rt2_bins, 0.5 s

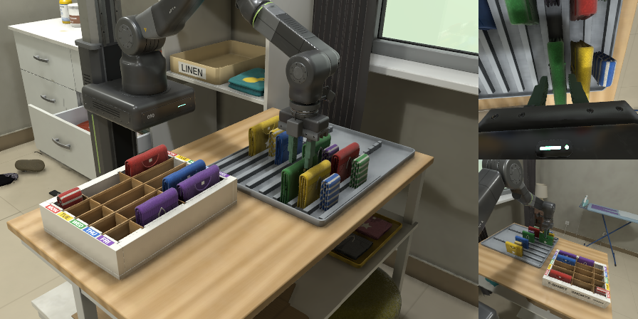R 732 -61 103, 0 0 -100, 100 1 0, 34. Base. Camera 1324 -944 638, -59 66 -45, 74 67 1

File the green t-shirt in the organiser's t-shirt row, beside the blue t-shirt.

0 128 128 117 128 128 128 226 128 128 128
